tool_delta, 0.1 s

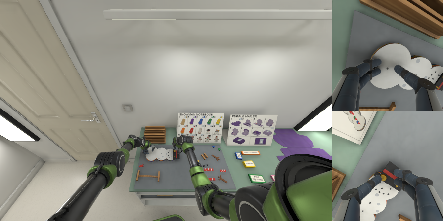R 92 918 497, 0 100 0, 63 0 -77, 26, tips 0 -22 146, 12 21 147, -12 21 147. L -140 941 494, 20 98 5, 95 -21 23, 28, tips 0 23 145, 12 -22 147, -12 -22 146. Base. Camera 1849, 0 68 73, 100 0 0

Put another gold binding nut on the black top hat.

R532563494500500462502t500499500i500501500m500501500 L498499502500500500504t500500500i500499501m500495502 B500500500
